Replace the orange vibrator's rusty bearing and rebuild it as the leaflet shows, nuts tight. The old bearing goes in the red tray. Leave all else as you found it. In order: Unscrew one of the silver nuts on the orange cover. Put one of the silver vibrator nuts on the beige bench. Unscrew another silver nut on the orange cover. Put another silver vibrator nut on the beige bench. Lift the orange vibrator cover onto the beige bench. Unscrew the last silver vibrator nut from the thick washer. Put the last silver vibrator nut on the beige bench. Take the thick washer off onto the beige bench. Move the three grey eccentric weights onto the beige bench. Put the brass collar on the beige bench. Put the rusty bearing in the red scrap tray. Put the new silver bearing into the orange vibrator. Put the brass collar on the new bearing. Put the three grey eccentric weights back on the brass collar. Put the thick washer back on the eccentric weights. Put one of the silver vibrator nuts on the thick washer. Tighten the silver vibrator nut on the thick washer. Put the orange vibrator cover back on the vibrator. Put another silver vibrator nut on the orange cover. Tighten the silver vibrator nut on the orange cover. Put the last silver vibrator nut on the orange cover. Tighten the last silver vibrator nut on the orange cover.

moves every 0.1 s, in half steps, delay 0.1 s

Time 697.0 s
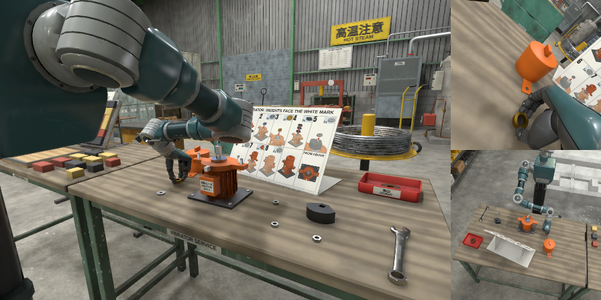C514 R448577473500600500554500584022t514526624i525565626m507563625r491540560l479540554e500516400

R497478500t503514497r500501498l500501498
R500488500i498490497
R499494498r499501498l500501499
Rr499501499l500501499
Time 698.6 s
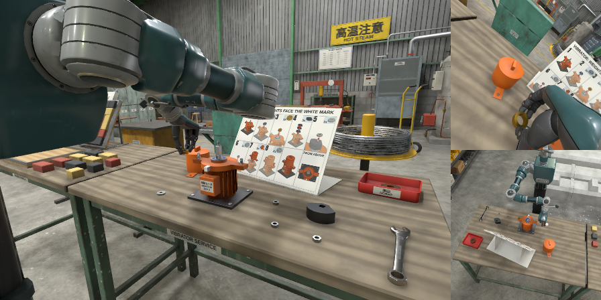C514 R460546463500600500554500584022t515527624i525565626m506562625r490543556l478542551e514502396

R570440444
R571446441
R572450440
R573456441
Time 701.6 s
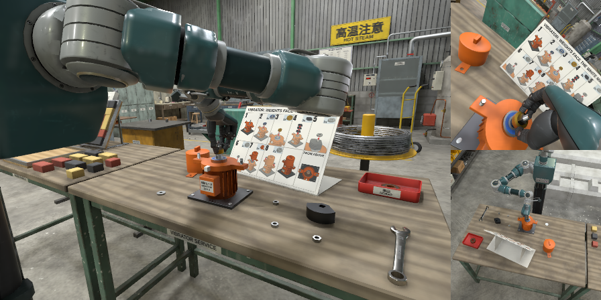C514 R490542439500600500554500584022t515527624i524565626m506562624r490543556l478542551e537498360

R497508500
R497510500
R497510500
R497510500
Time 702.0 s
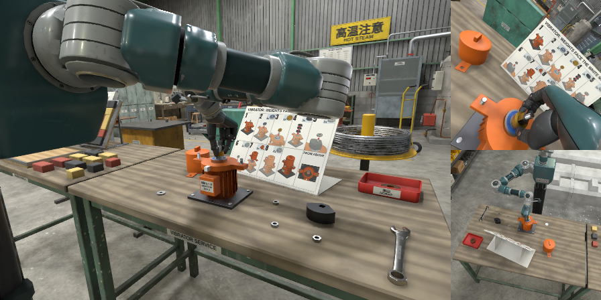C514 R490544439500600500554500584022t515527624i524565626m506562624r490543556l478542551e537499360

R499510498
R499510498
R499510498
hold
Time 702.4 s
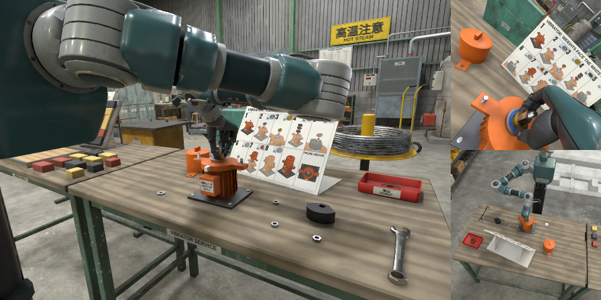C514 R490546439500600500554500584022t515526624i524565626m506562624r490543556l478542551e537500360

hold
R497500500500500500500
hold
hold
hold
R497498500
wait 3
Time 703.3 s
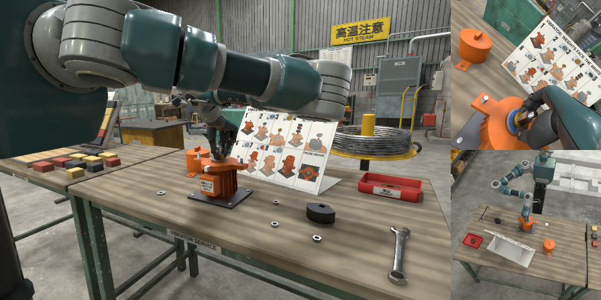C514 R490546439500600500554500584022t515526624i524565626m506561624r490543556l478542551e537500360

R497500500t501511497i499493498m500497499
Rt500503500i500498500m500499500
Rt500499500i500501500m500501500
Rt500499500i500501500m500502500
Rt500499500i500502500m500502500
Rt500498500i500503500m500503500
Rt500494499i500508499m500507500r500499502l500499501
Rt500492499i499511499m500510500r500497503l500499504
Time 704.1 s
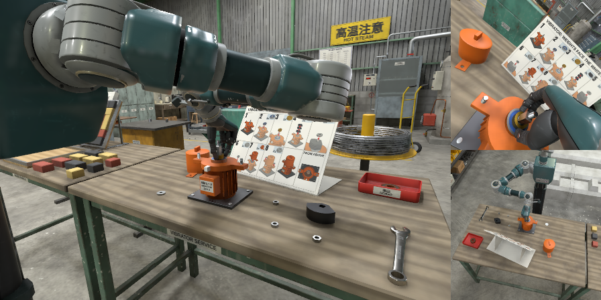C514 R490546439500600500554500584029t515523625i524568626m506565624r490543556l478542551e537500360

Rt500496500i500506500r500498506l500499503
Ri500502500m500505501r500500504l501499505
R496496498t500498500i500502500m500505501r500500503l500500503
R497488500t500493500i500507500m500509501r500500502l500500503
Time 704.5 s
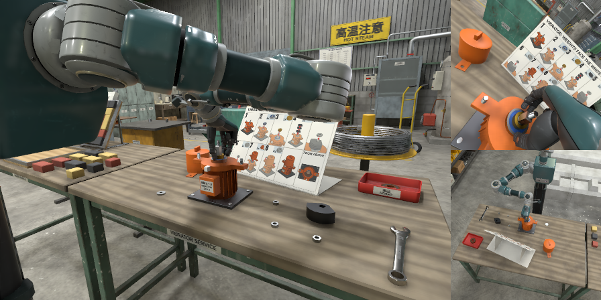C514 R490546439500600500554500584043t515517624i524576625m506575625r490541562l478540556e537500360

R499478498t500487500i500513500m500514500r500500502
R500464497t500487500i500512500m500513500r500500502
R508456491r500500502l501500501
R529470478i500503500
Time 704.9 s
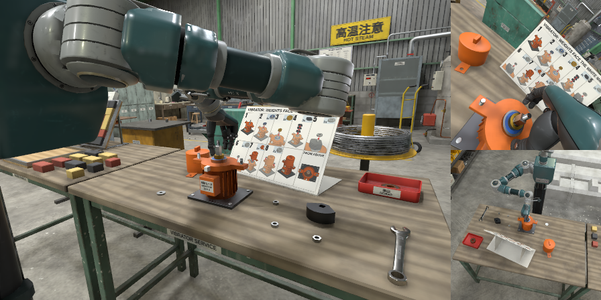C514 R491541439500600500554500584070t515504624i524589626m506590626r490541564l478540558e537498360

R554494465499504498500r500500502l500499501
R574516454499506498500l500499501
R584530445500508500500
R589538441500510500500
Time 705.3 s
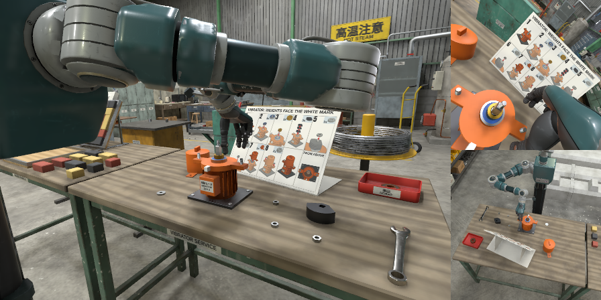C514 R503541431500600500557500582074t515502624i524591626m506591626r490541566l478539559e540495347

R587540442500512500500
R586544444500512500500
R587544445500512500500
R589544444499512498500
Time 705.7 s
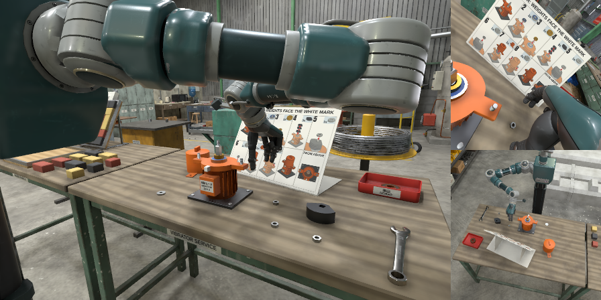C514 R523550419500600500563500577074t515502624i524591626m506591626r490541566l479539560e541493325

R587544442500512497500
R586544444502510499500
R584542445500510500500
R580538449500508500500
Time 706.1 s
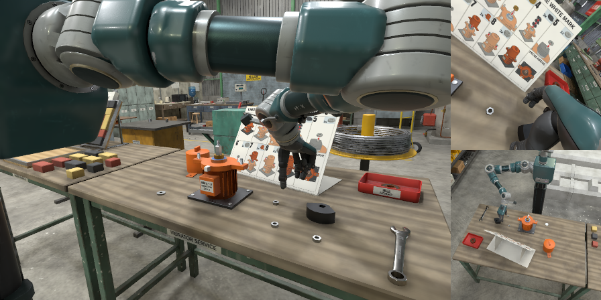C514 R542560407500600500569500572074t515502624i524591626m506591626r490541566l479539560e538490310

R568534456502506499500
R547524469500504497500
R526514481499502498500
R511504491
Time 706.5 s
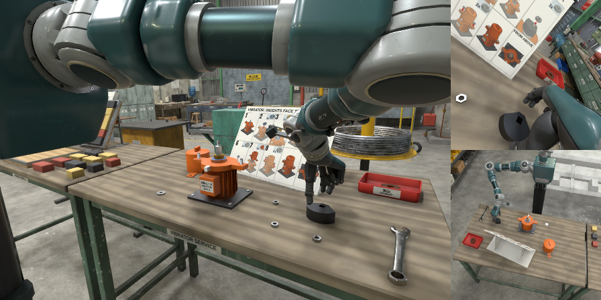C514 R555566399500600500572500569074t515502624i524591626m506591626r490541566l479539560e535488303

hold
hold
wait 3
R496498501
hold
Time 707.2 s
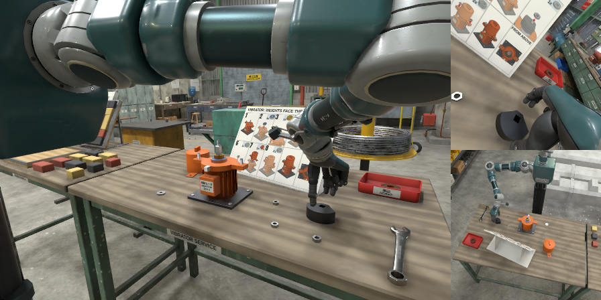C514 R556567398500600499572500569074t515502624i524591626m506591626r490541566l479539560e535488303

hold
R497500500
R496506498
R496514498
R497526500
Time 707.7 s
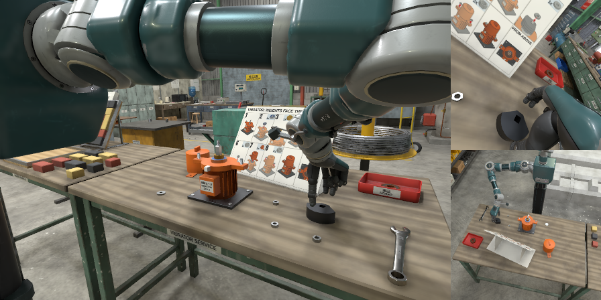C514 R555567398500600499572500569074t515502624i524591626m506591626r490541566l479539560e535488303

R497538500500502500500
R496546498
R496544498
R496532498
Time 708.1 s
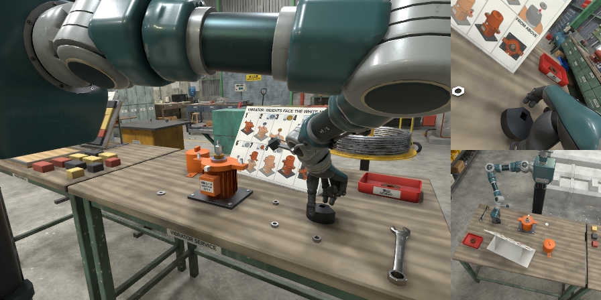C514 R555575398500600499573500569074t515502624i524591626m506591626r490541566l479539560e536491305

R497518500502500499500
R497508500
hold
hold
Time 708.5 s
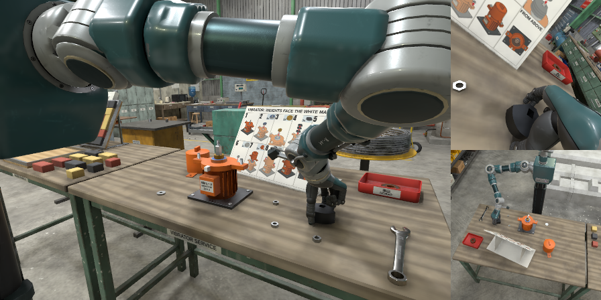C514 R555579398501600500573499569074t515502624i524591626m506591625r490541566l479539560e536493306

Rt500503500i500498500m501497500
Rt500506500i500496500m500495500
Ri500496500
Rt500506500i500496500m500495500
Rt500506500i500496500m500495500
Rt500506500i500496500m500495500
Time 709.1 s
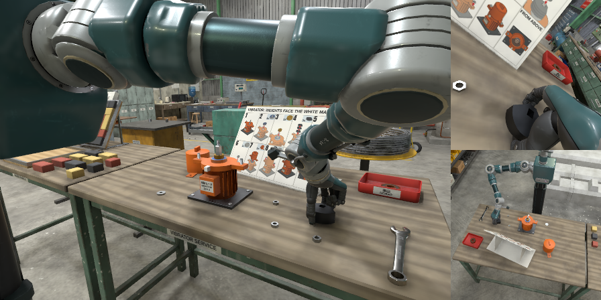C514 R555579398500600500573499569067t515505624i524587626m506587625r490541566l479539560e536493306

Rt500506500i500495500m500495500
Rt501506500i500495500m500495500
Rt501506500i500495500m500495500
Ri500495500m500495500
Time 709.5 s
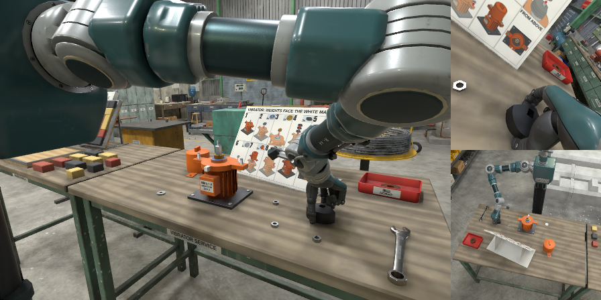C514 R555579398500600500573500569058t514508624i524581626m506582625r490541566l479539560e536493306

Rt500506501i500501500m500495501
Rt500502500i500499499m500500501
R496504498t501512499i499495499m500496499r500500498l500500499
Rt501522497i499489499m500491498r500500497l501500497
R496502498t502528496i499487499m500488497
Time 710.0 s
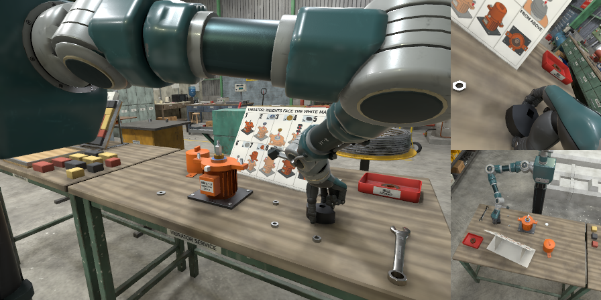C514 R555579398500600500573500569053t515511624i523579625m506579625r490541565l478539559e536493306

R497498500r500500497l501501497
R497492500t502528495i499485498m500487497r500500497
R497480500r500500497l500500498
R497468500r500500497l500500498
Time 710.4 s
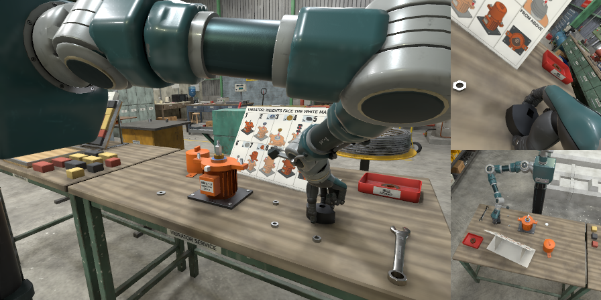C514 R555579398500600500573500569051t515513624i524579625m506579625r490541562l479540555e536493306

R497464500
R496470498r500501497l500501498
R497482500
R498490501
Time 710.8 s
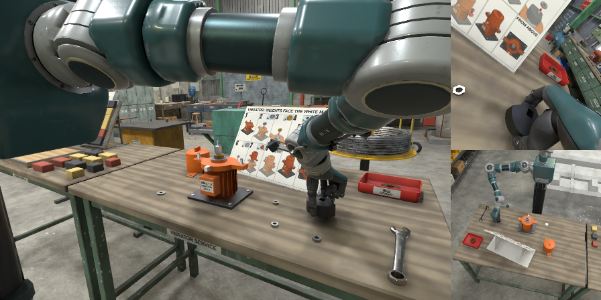C514 R555574398500600500573500569051t515512624i524579626m507578625r490541558l479540553e536491305

Rt503528495r499501498l500501498
hold
R496492501
R494482500
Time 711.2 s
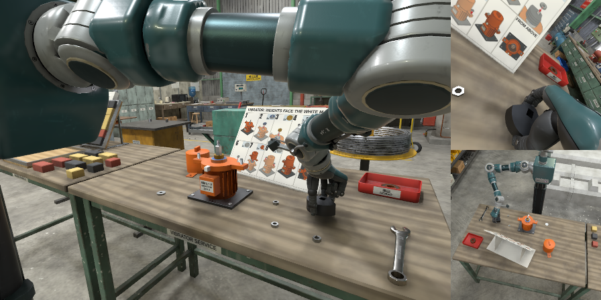C514 R555574398500600500573500569051t515512625i524579626m507578625r490542556l478542551e536490305

R491470502
R481448508
R467432517500498500500
R448422528500494500500
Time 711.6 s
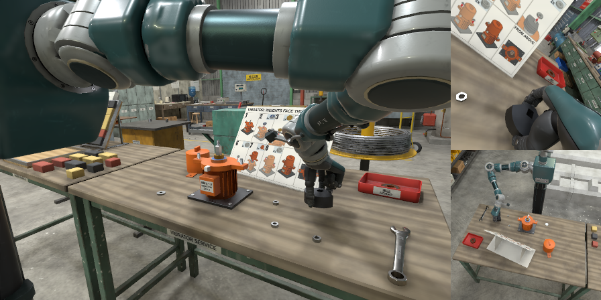C514 R553566399500600500573500569051t515512625i524579626m507578625r490542556l478542551e535489304

R434422537500492500500e508488519
R425426542500492500500e510496528
R422430544498492501500e512506539
R415438545498490501500e514510548
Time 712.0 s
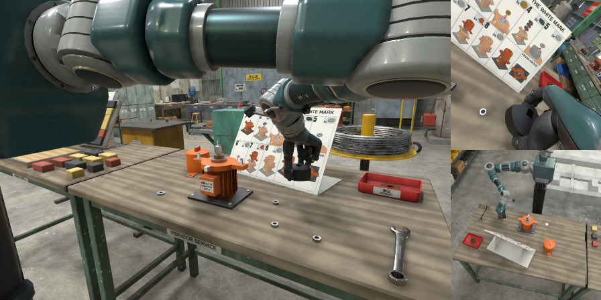C514 R540551407501600500569499572051t515512625i524579626m507578625r490542556l478542551e537487307

R415438548500490500500e516504560
R415442548500490500500
R415442548500490500500
R414442546500490500500
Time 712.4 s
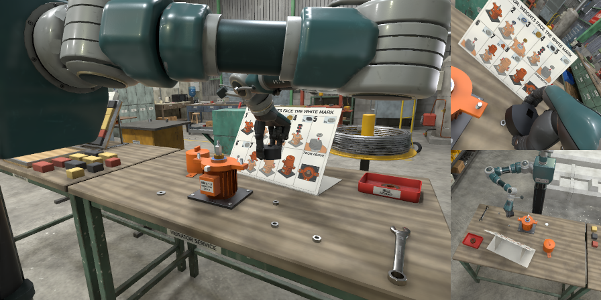C514 R522539418501600500564500577051t515512625i524579626m507578625r490542556l478542551e540489320

R412442548500490500500
R412446548498490501500
R413448549500490500500
R413458549500492500500
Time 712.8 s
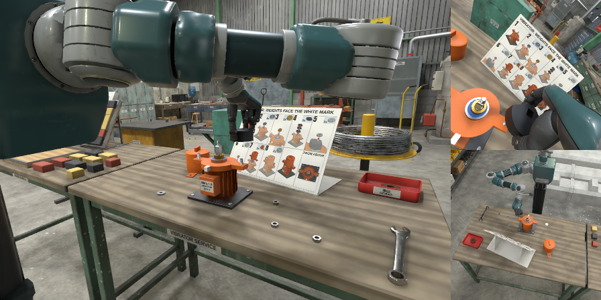C514 R505528428500600500558500582051t515512625i524579626m507578625r490542556l478542551e542490340

R415474545500494500500
R433500535
R454520523501498502500
R476528509
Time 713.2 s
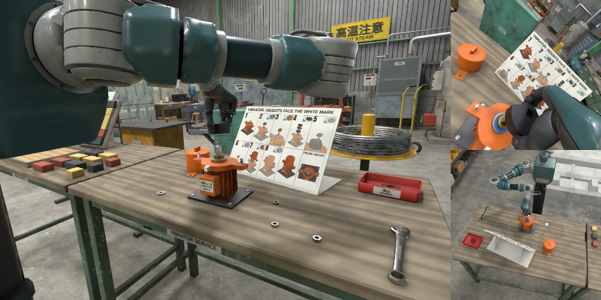C514 R490526437501600500555500584051t516512625i524579626m507578625r490542556l478542551e538490360

R490524503
R497512500t501528495i499486498r500501500
hold
hold
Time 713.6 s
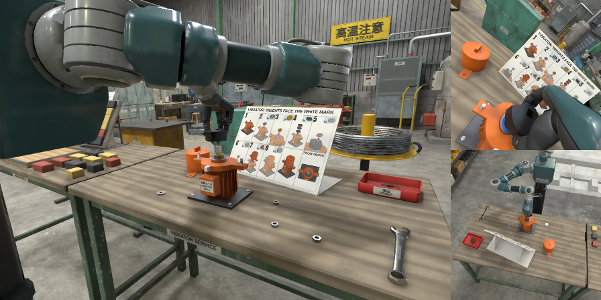C514 R488531438500600500554500584051t515512625i524579626m507578625r490542556l478542551e537493363

hold
R497498500499498498500
R497500500
R497502500500498500500
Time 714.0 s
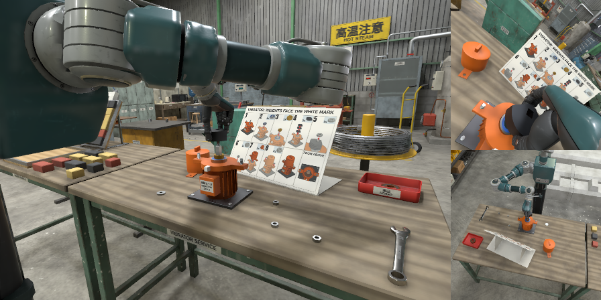C514 R488531438500600500554500584051t515512625i524579626m507578625r490543556l478542551e537493363

R497504500
R499506498
R499508498
R496508498
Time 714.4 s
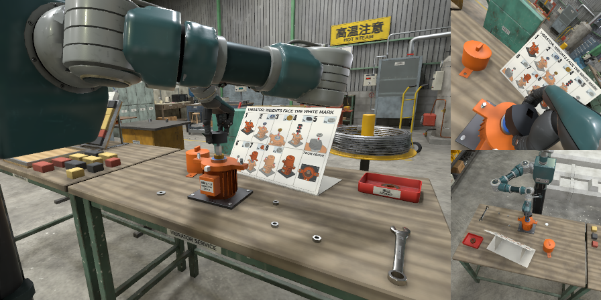C514 R488533438500600500553500585051t515512625i524579626m507578625r490543556l478542551e537494362

R496506498
R496506498
R497506500
R497506500
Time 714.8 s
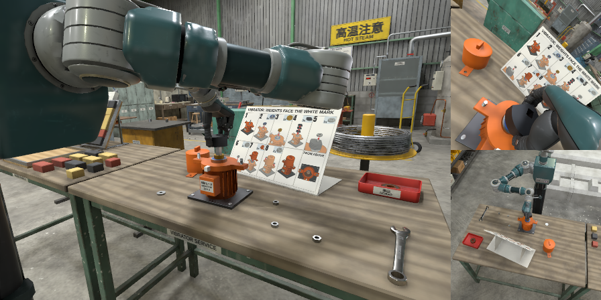C514 R488536438500600500553500585051t515512625i524579626m507578625r490543556l478542551e537495362

R497506500
R497506500
R497508500
R497506500
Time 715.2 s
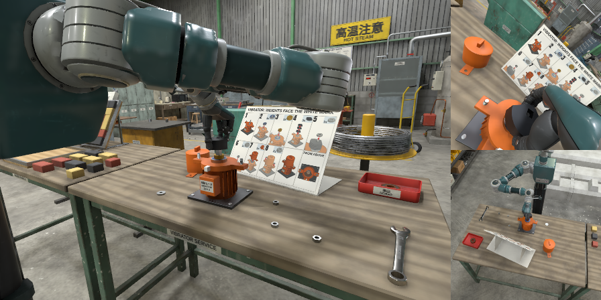C514 R488538438500600500553500585051t515512625i524578626m507578625r490543556l478542551e537496361

R497506500
R497506500
R497508500
R497508500
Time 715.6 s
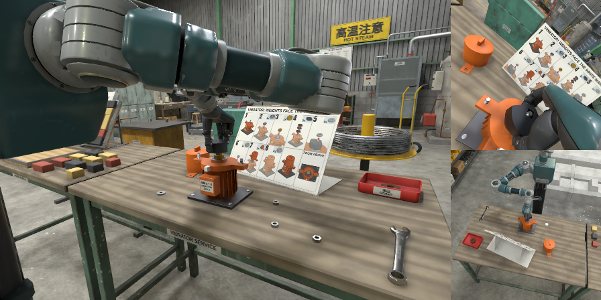C514 R488540438500600500553500585051t515512625i524578626m507578625r490543556l478542551e537497361

R497506500
R497506500
R497506500
R497506500
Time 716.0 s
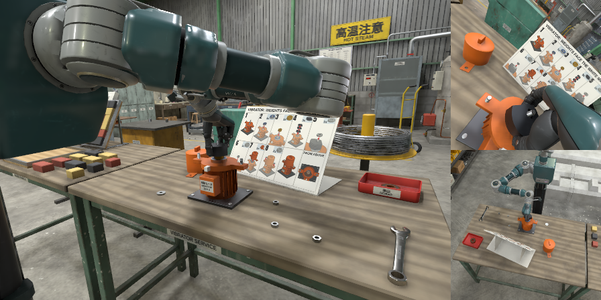C514 R488543438500600500553500585051t515512625i524578626m507578625r490543556l478542551e537498361

R497506500
R497504500
hold
R497504500
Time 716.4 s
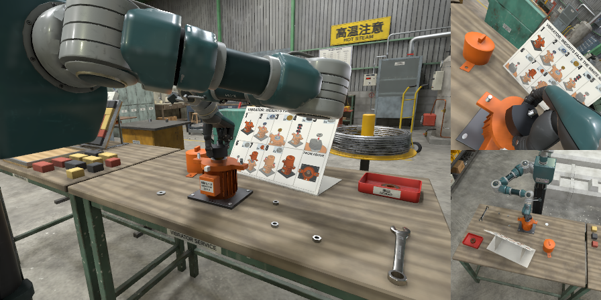C514 R488544438500600500553500585051t514512625i524578626m507578625r490543556l478542551e537499360

R497496500500500500500
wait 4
R497496500
hold
hold
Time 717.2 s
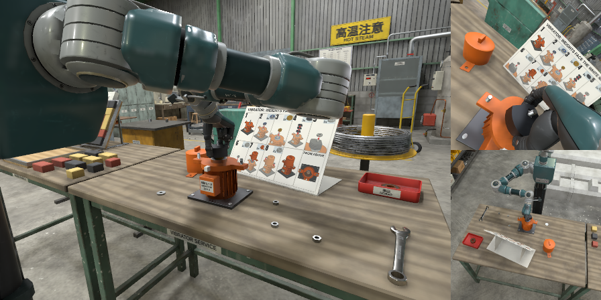C514 R488543438500600500553500585051t514512625i524578626m507578625r490543556l478542551e537499360

hold
R497500500t502520497i499490499m499491498
Rt500506500i500497500m500497500
Rt500499500i500501500m500501500
Rt500499500i500501500m500501500
Rt500499500i500502500m500502500
Rt500499500i500503500m500503500
Rt500495500i500507500m500507500r500499502l500499501
Rt501491500i500511500m500511500l500499504
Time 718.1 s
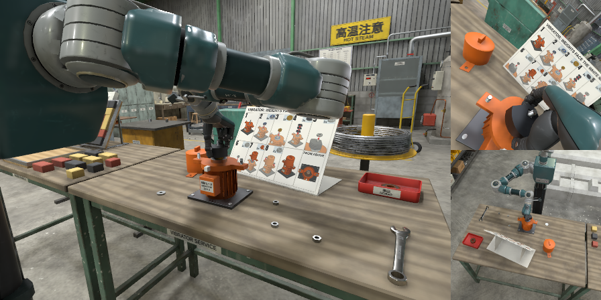C514 R488543438500600500553500585058t514508625i524582626m507581626r490543556l478542551e537499360

Rt501494500r500498506l500499503
Rr500499504l501499505
R496496498t500501500
R497486500r500500502l500500503
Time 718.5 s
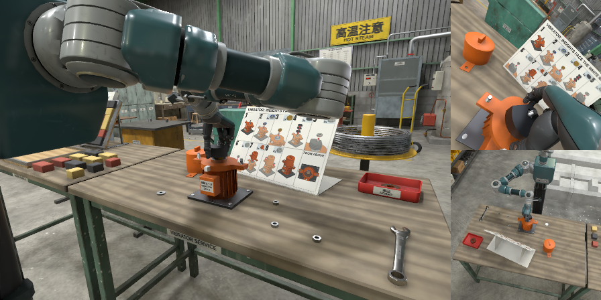C514 R488543438500600500553500585075t515502625i524591626m507591626r490541562l478540556e537499360

R497474500r500500502l500500502
R497454500r500500502
R497442500r500500502
R497448500r500500502l501500501
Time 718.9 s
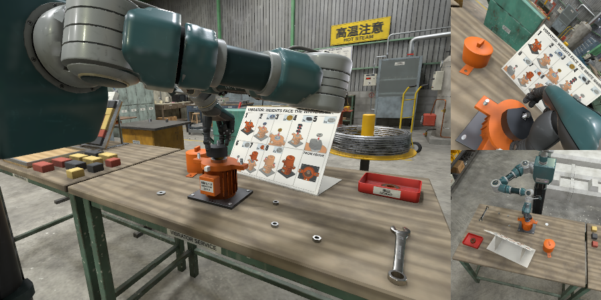C514 R488536438500600501553500585074t515502625i524592626m507591626r490541564l478540558e537496361

R496466498
R496484498
hold
hold
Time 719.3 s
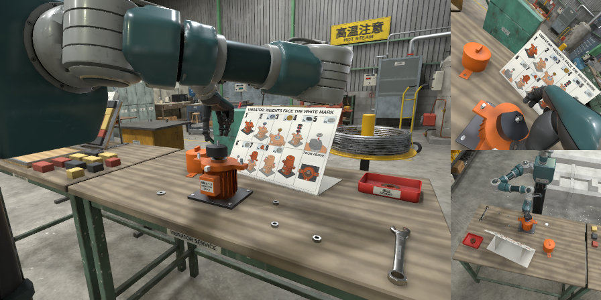C514 R488530438500600500553500585074t515502625i524592626m507591626r490541565l479540559e537492362

hold
Rt500499500i499501500m500499499
Rt500496500i497505500m499484495
Rt500491499i494510499m498462479
Rt500488499i493511499m499459461
Rt500490498i494508498m501473460
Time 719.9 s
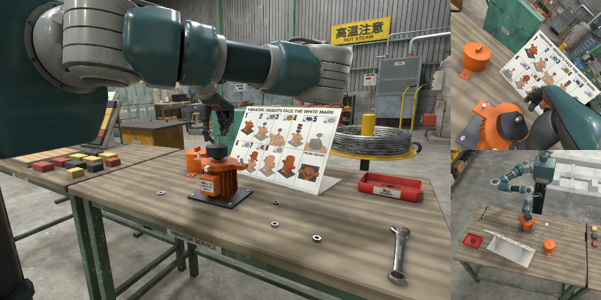C514 R488530438500600500553500585071t515498625i521598626m505571618r490541565l479540559e537492362

hold
Rm501497491
Rm500499494
Rt502499500m500500496
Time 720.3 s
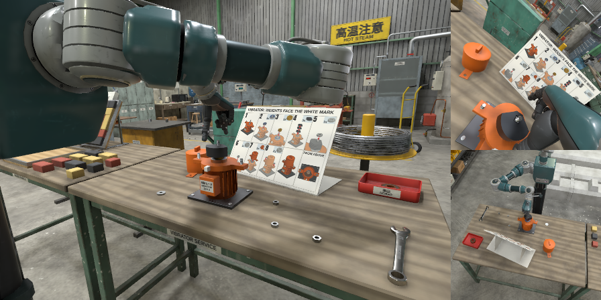C514 R488530438500600500553500585071t515488623i515606624m506544578r490541565l479540559e537492362

hold
hold
hold
Rt499500500
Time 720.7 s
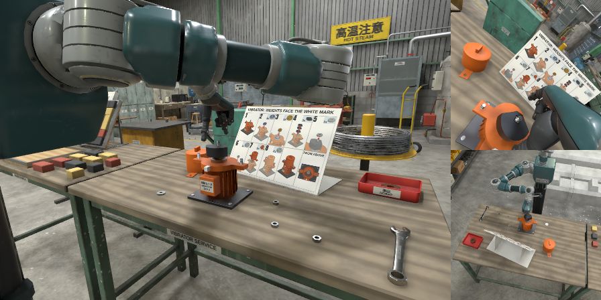C514 R488530438500600500553500585072t517487623i515606624m506544575r490541565l479540559e537492362

Rt498500500
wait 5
Rt500503501i500497501
R490494501t500511502i500488502
R480490504t500515501i500483499
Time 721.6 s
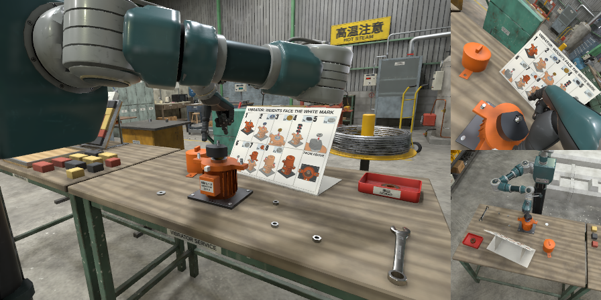C514 R488530438500600500553500585069t515489623i515604624m506544575r490541566l479540559e537492362

R457502508501500502500t500513498i500486496
R435520513t500510493i500489488
R416540515503500503500t500510486i501489484
R410552518504500505500t501510485i501490488
